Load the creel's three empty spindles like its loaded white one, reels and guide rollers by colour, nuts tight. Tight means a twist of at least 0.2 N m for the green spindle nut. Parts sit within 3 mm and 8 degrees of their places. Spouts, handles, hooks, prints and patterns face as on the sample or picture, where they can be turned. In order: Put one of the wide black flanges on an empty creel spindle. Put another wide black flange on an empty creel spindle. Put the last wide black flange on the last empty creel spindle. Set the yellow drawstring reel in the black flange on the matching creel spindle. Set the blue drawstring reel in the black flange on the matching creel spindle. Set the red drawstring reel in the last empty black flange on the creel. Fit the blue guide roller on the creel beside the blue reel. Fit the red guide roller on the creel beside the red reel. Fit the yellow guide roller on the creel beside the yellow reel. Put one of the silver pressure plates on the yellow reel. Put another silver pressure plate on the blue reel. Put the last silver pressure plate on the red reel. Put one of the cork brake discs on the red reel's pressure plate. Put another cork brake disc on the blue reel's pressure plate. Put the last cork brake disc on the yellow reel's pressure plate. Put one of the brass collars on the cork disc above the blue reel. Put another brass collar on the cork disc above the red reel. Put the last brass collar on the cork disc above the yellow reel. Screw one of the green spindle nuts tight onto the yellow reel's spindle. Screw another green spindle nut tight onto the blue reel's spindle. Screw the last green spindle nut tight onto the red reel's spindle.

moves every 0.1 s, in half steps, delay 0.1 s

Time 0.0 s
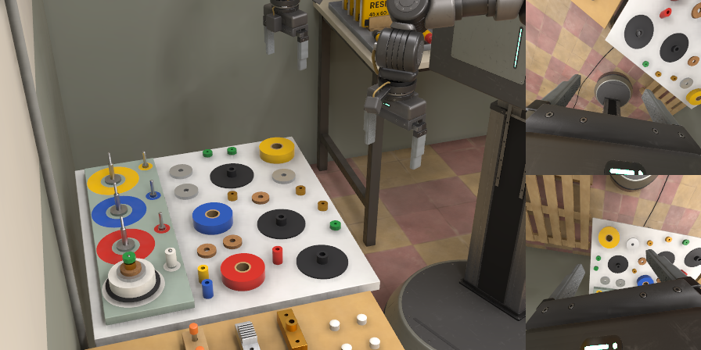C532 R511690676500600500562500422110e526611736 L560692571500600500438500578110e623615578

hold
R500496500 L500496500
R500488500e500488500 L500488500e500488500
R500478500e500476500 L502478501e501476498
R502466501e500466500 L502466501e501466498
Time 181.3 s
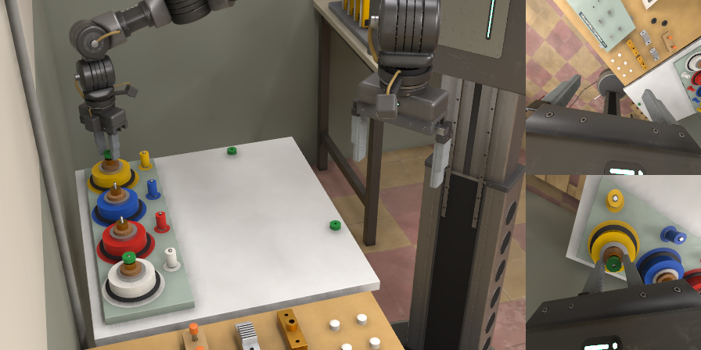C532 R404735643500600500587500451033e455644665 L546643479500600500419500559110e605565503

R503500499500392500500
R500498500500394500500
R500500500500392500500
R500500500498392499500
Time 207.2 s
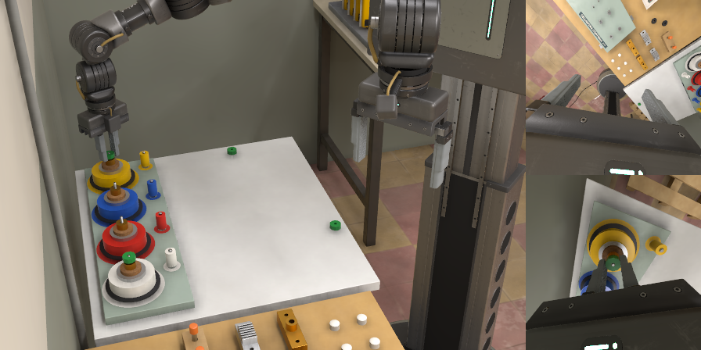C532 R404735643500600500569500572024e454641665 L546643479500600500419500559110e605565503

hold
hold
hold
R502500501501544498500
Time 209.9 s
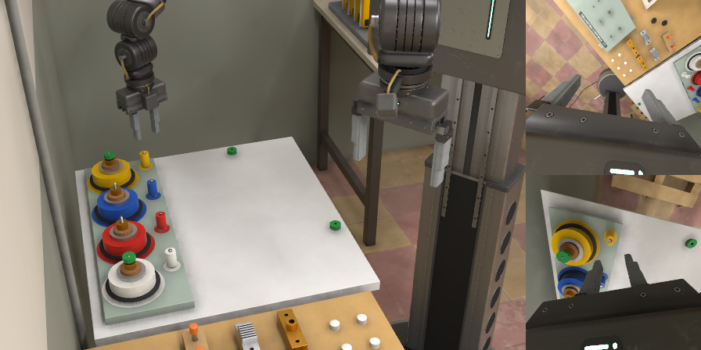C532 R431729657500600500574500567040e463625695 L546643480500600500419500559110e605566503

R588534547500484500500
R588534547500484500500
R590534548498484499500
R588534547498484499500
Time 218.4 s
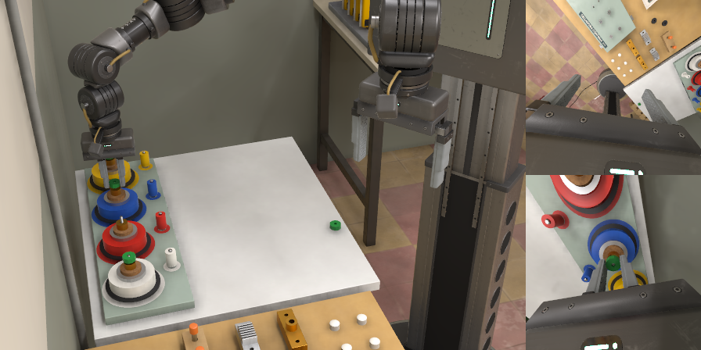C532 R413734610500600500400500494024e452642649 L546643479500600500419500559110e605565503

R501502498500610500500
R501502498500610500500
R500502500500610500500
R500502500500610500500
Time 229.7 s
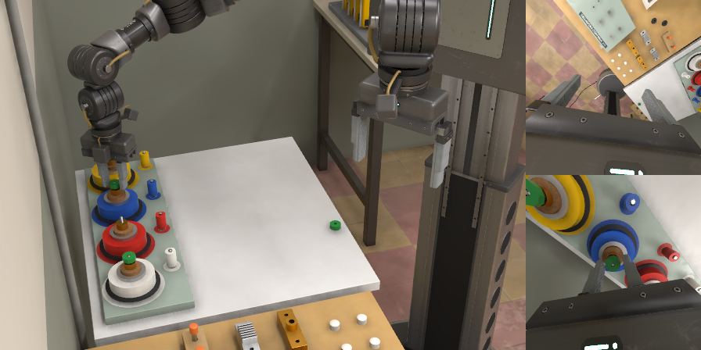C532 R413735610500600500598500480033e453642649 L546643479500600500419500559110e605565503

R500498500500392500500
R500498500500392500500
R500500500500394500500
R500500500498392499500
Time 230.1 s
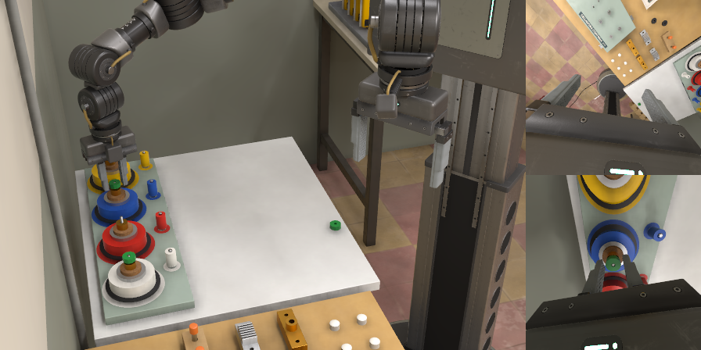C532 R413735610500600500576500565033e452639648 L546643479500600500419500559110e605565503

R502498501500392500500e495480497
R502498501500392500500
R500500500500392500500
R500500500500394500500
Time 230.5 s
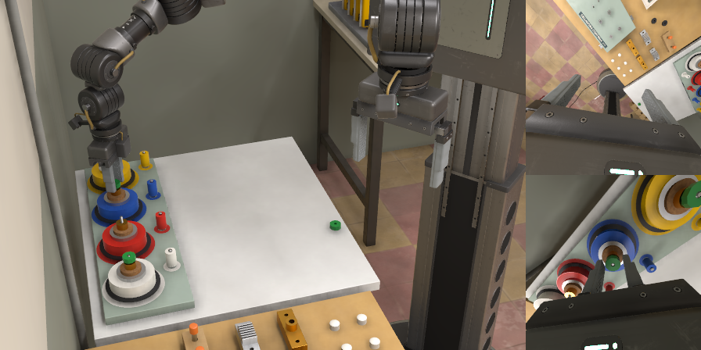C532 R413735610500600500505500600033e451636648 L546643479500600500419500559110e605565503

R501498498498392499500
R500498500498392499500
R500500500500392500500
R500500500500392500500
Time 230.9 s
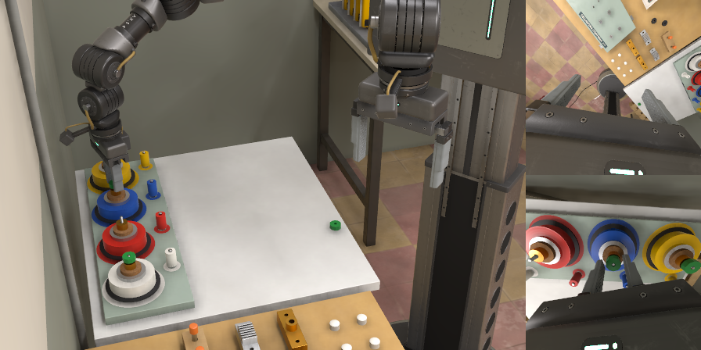C532 R413734610500600500439500579033e451634647 L546643479500600500419500559110e605565503

R501500498500392500500
R500498500500392500500
R500498500500392500500e499478493
R502498501498400499500
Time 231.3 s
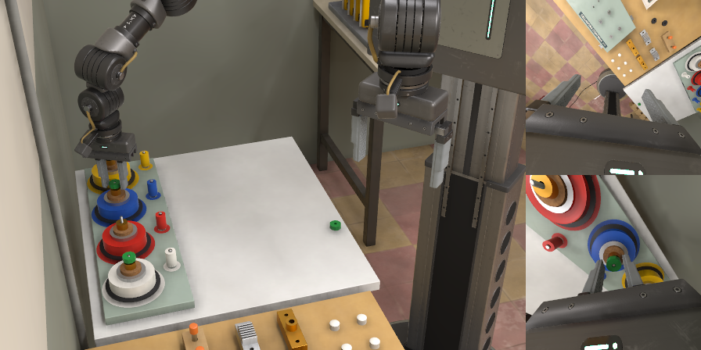C532 R413734610500600500400500500033e450630645 L546643479500600500419500559110e605565503

R502500501498438499500
R500500500500478500500
hold
hold
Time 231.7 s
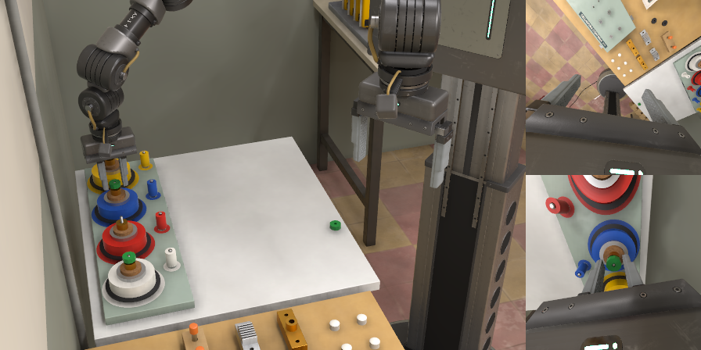C532 R413734610500600500407500462033e450628644 L546643480500600500419500559110e605565503

R500500500500504500479
R502500501500514500500
R502500501500548500500
R500500500500586500500
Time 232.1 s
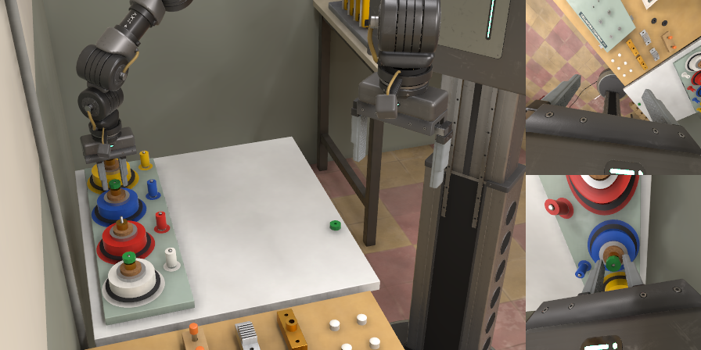C532 R413735610500600500404500471033e450629645 L546643479500600500419500559110e605565503

R500498500500604500500
R499500502500608500500
R500500500500608500500
R502500501502608501500
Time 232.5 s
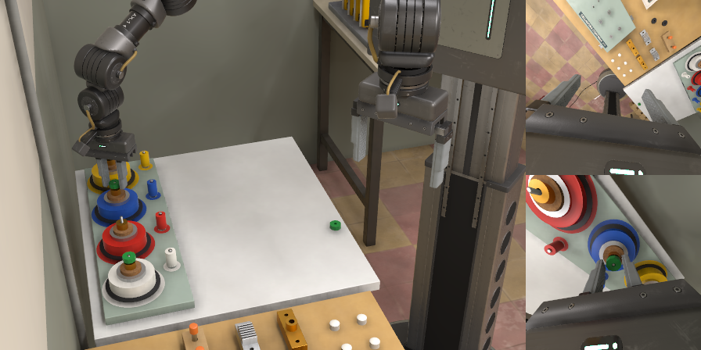C532 R413734610500600500411500546024e450633647 L546643479500600500419500559110e605565503

R502500501502608501500
R502500501500608500500
R500500500500610500500
R500500500500608500500e502508501
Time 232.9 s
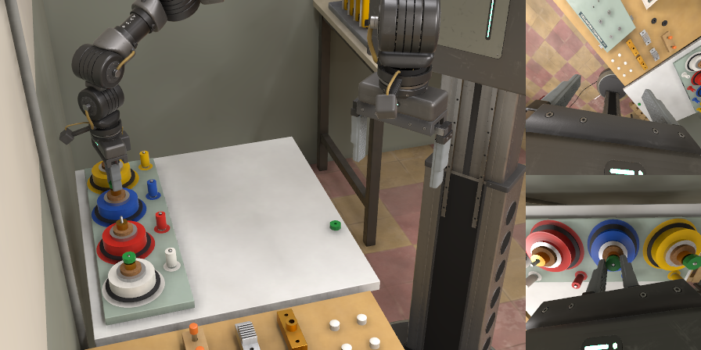C532 R413735610500600500472500596024e451636648 L546643479500600500419500559110e605565503

R500498500500606500500
R502498501502608501500
R502498501500610500500
R502498501500608500500
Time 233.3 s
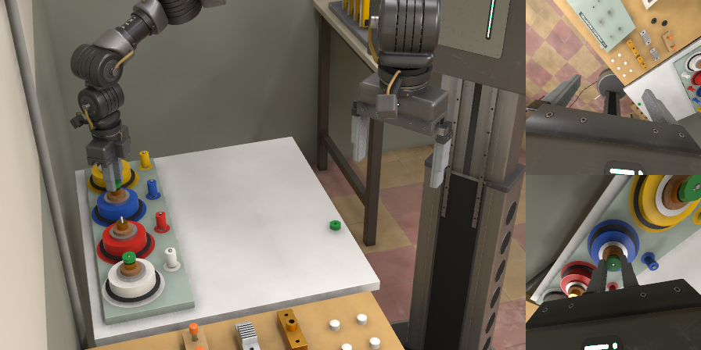C532 R413735610500600500550500587024e452638649 L546643479500600500419500559110e605565503

R502498501500608500500
R502498501500606500500
R502498501500608500500
R502498501500608500500
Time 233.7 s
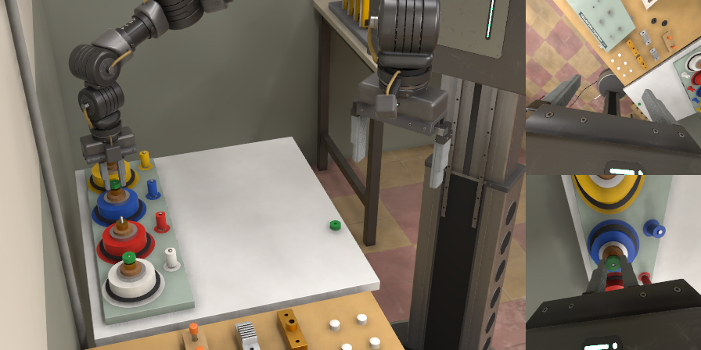C532 R413735610500600500597500524024e452642650 L546643479500600500419500559110e605565503

R502498501500608500500
R502498501500608500500
R502498501500608500500
R502498501500608500500e499506497
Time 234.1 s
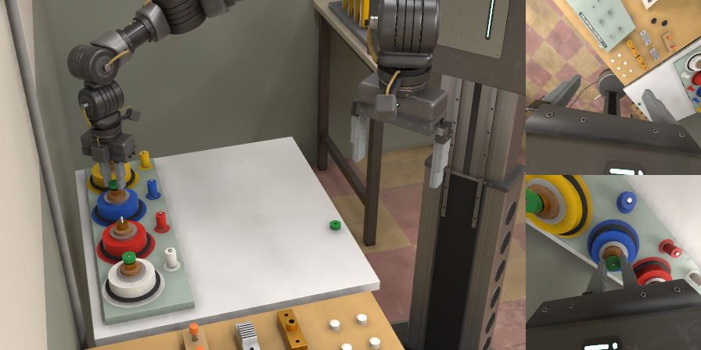C532 R413735610500600500584500446024e453645650 L546643479500600500419500559110e605565503

R502498501501608498500
R502498501501608498500
R502498501500608500500
R502498501502608501500
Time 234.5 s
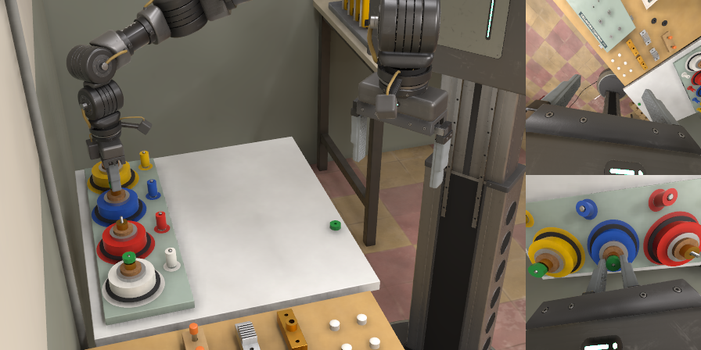C532 R413735610500600500519500402024e454647650 L546643479500600500419500559110e605565503

R502498501502608501500
R502498501500602500500
R502498501500564500500
hold
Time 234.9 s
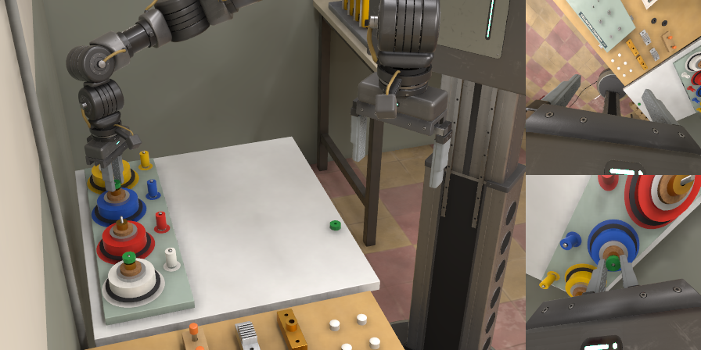C532 R413735610500600500447500415024e455649650 L546643479500600500419500559110e605565503

hold
hold
R502498501500498500510
R502498501500488500509
R502498501500450500500
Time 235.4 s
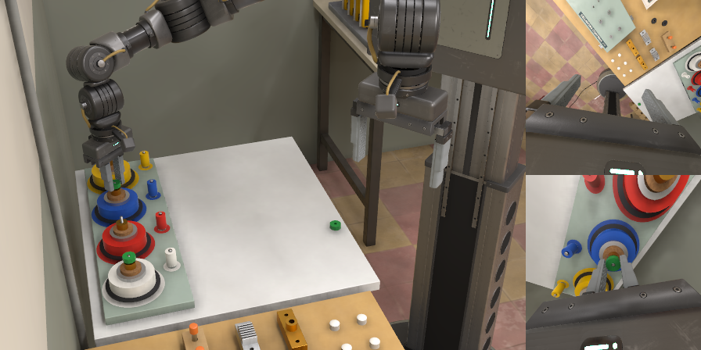C532 R413735610500600500445500417024e455649650 L546643479500600500419500559110e605565503

R501498498500412500500
R501498498500396500500
R500500500500392500500
R500500500500390500500e494482499
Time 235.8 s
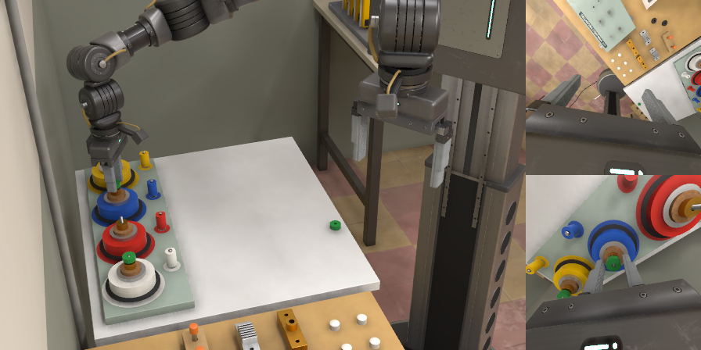C532 R413734610500600500505500400033e454647650 L546643480500600500419500559110e605565503

R500500500500392500500
R500498500500392500500
R502498501500394500500
R500498500498392499500
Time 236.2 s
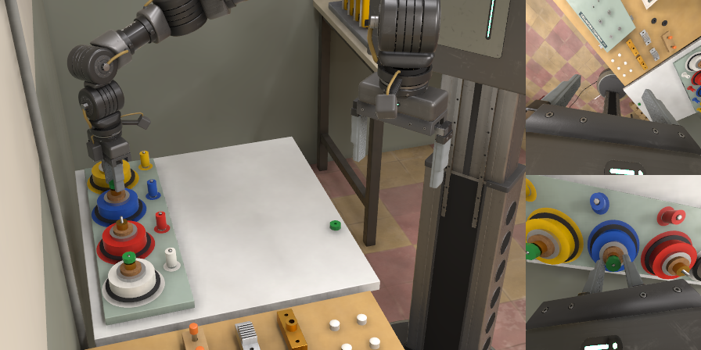C532 R413734610500600500576500435033e453644650 L546643479500600500419500559110e605565503

R500500500500392500500
R500500500500392500500
R500500500500392500500
R501498498500390500500
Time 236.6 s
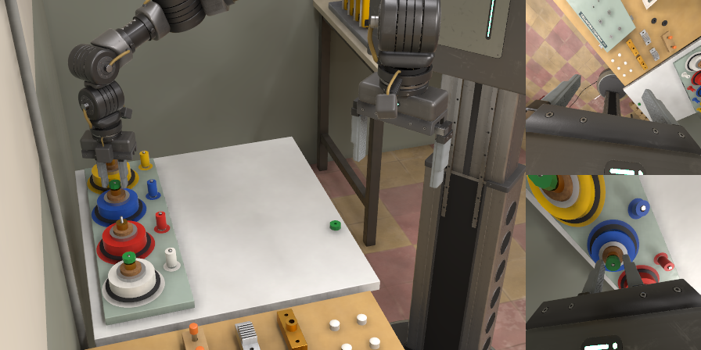C532 R413735610500600500600500510033e452641649 L546643479500600500419500559110e605565503

R501500498500392500500
R500500500500392500500e496480495
R500500500500392500500
R500498500500392500500
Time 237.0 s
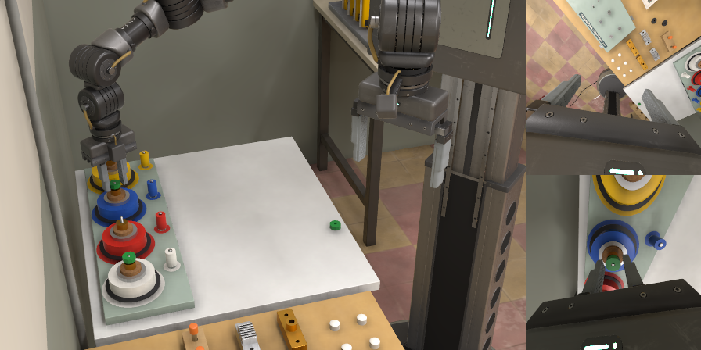C532 R413735610500600500569500573033e452639648 L546643479500600500419500559110e605565503

R502500501500394500500
R500498500498392499500
R500498500500392500500
R500500500500392500500
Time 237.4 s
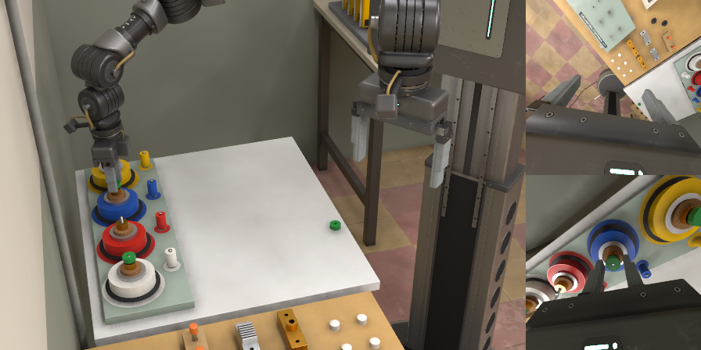C532 R413734610500600500485500599033e451635648 L546643479500600500419500559110e605565503

R502500501500392500500
R500498500498394499500
R500500500500392500500
R501500498500390500500
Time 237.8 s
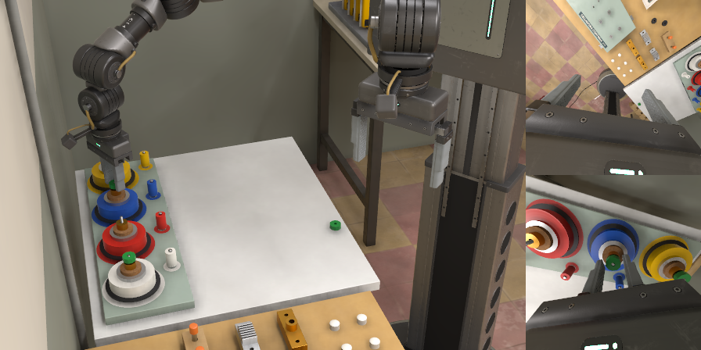C532 R413734610500600500418500558033e450633646 L546643479500600500419500559110e605565503

R500498500500392500500e497478492
R500498500498392499500
R500500500498400499500
R502500501500438500500
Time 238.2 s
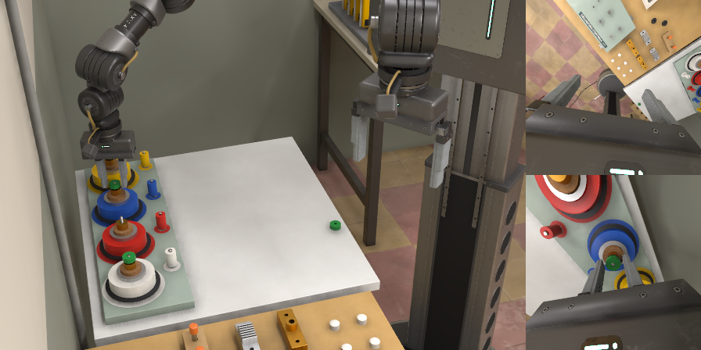C532 R413734610500600500402500481033e450629645 L546643479500600500419500559110e605565503

R500498500500478500500
R500500500500496500500
hold
R502500501500502500479
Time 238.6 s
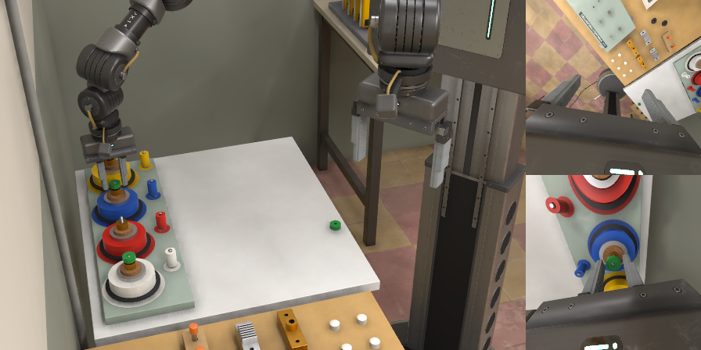C532 R413734610500600500407500463033e450628644 L546643479500600500419500559110e605565503

R502500501500504500500
R500500500500512500500
R502500501500548500500
R502500501502586501500
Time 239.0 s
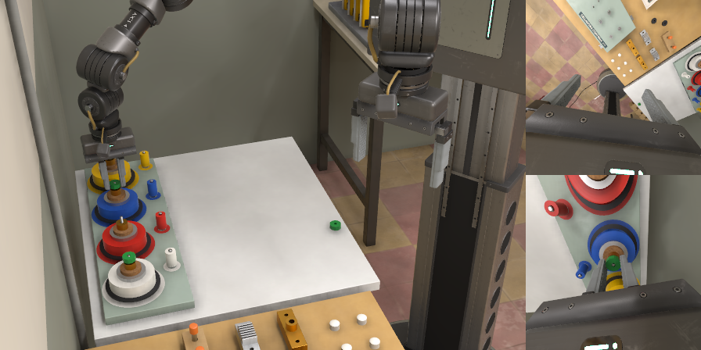C532 R413734610500600500402500478024e450629645 L546643479500600500419500559110e605565503

R502500501502606501500
R502500501500610500500
R502500501500610500500
R502500501500608500500
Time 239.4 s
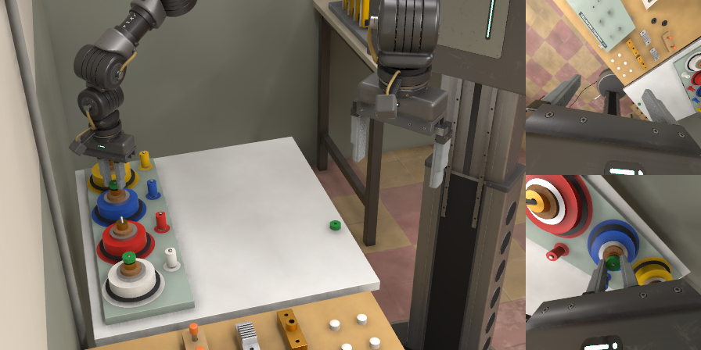C532 R413735610500600500416500555024e450633647 L546643479500600500419500559110e605565503

R502500501500608500500
R502500501500608500500
R502498501500608500500
R502498501500606500500
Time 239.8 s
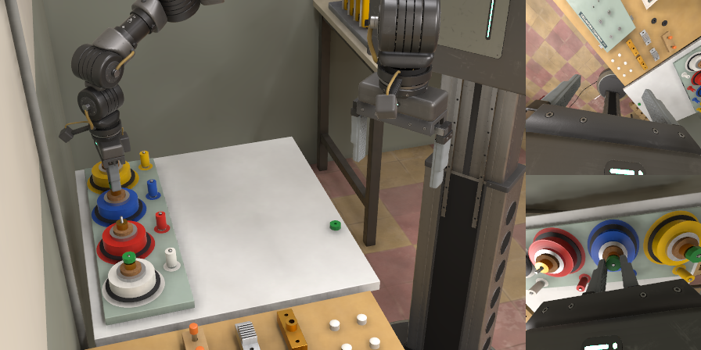C532 R413735610500600500482500598024e451636648 L546643479500600500419500559110e605565503

R502498501500608500500e501508503
R502498501500610500500
R502498501500608500500
R503498499500608500500
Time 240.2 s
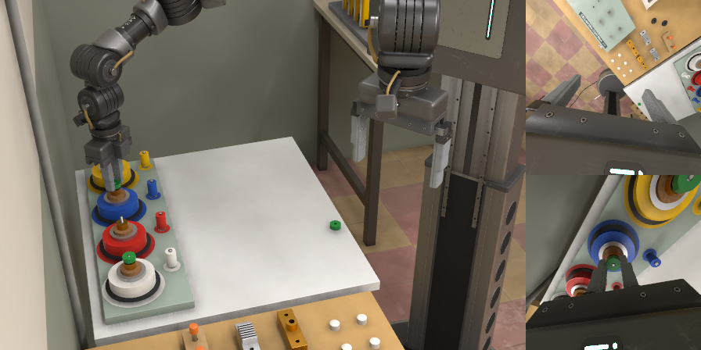C532 R413735610500600500550500586024e451638649 L546643479500600500419500559110e605566503

R503498499500608500500
R503498499500606500500
R502498501500608500500
R502498501500608500500
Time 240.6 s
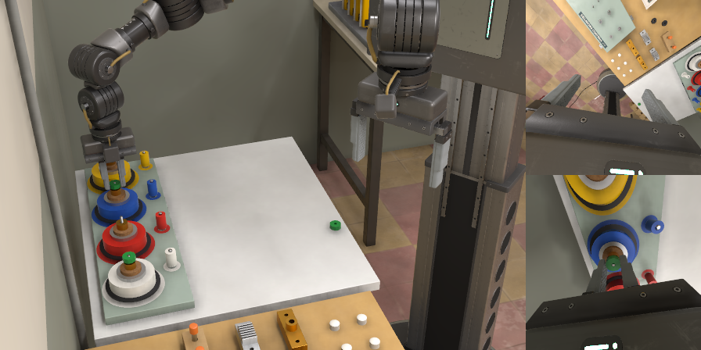C532 R413735610500600500599500513024e452642649 L546643479500600500419500559110e605565503

R502498501502608501500
R502498501502608501500
R502498501500608500500
R500498500500608500500e501506498
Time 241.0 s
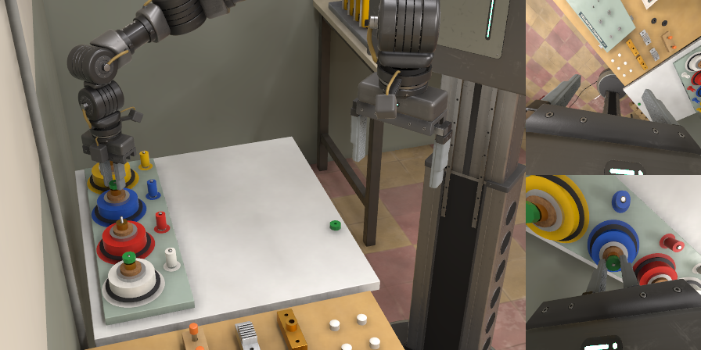C532 R413735610500600500578500437024e453645650 L546643479500600500419500559110e605565503

R500498500500608500500
R500498500500606500500
R500498500500608500500e499502497
R500498500500608500500
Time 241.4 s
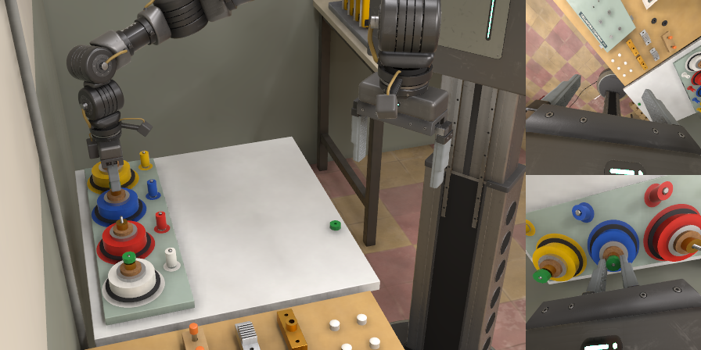C532 R413735610500600500509500400024e454646650 L546643479500600500419500559110e605566503

R500498500502608501500
R502498501502602501500
R502498501500564500500
R502498501500522500500
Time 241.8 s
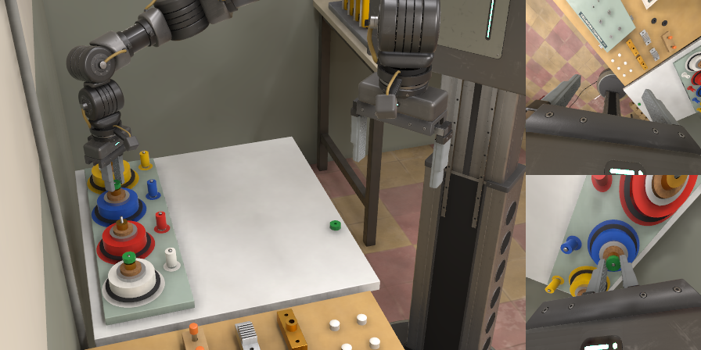C532 R413735610500600500445500417024e454648650 L546643479500600500419500559110e605566503

R502498501500504500500
hold
hold
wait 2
R502498501500496500510
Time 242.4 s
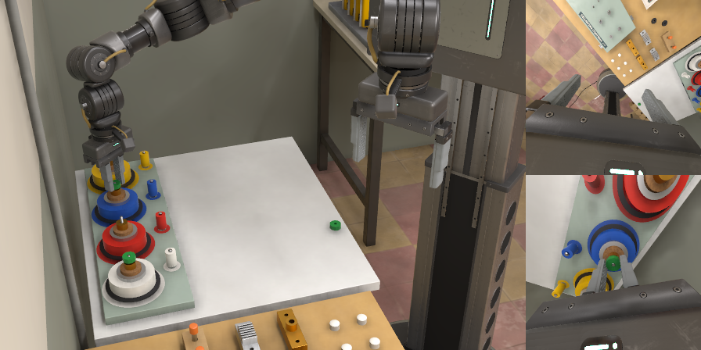C532 R413735610500600500443500418024e454648650 L546643479500600500419500559110e605566503

R502498501500486500509
R502498501500452500500
R500498500500414500500
R500498500500394500500
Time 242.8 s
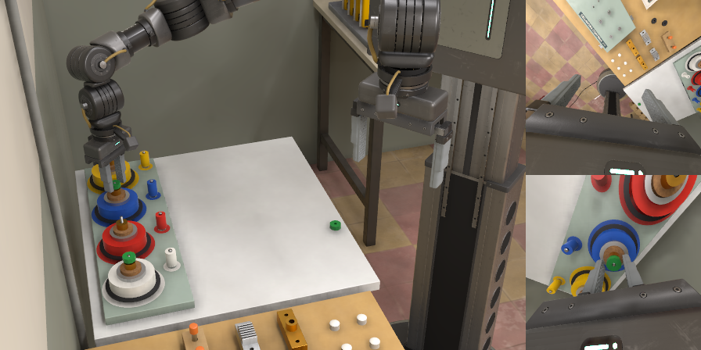C532 R413735610500600500457500410033e454648650 L546643479500600500419500559110e605566503

R500500500500392500500
R501500498500392500500e493482496
R501500498500392500500
R500498500500392500500
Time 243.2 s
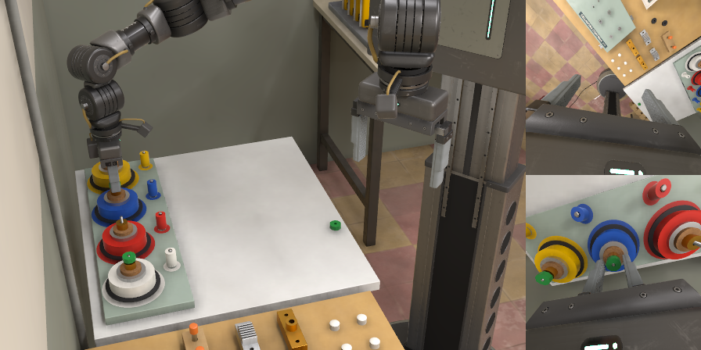C532 R413735610500600500535500406033e453645649 L546643479500600500419500559110e605565503

R501498503500392500500
R500500500498392499500
R500500500500392500500
R500500500500394500500
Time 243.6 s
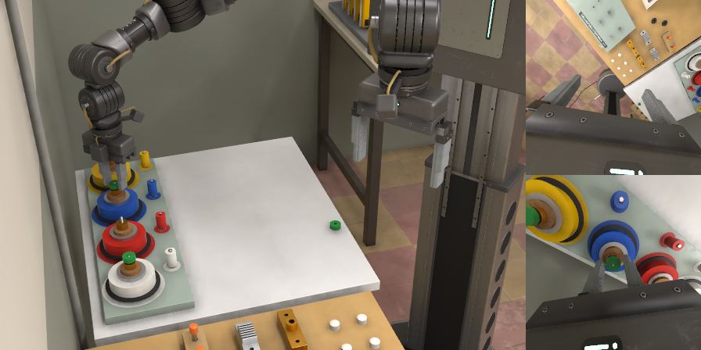C532 R413735610500600500596500471033e452641649 L546643480500600500419500559110e605565503

R500500500500392500500
R500500500500392500500
R500500500500392500500e496480495
R501498498500392500500
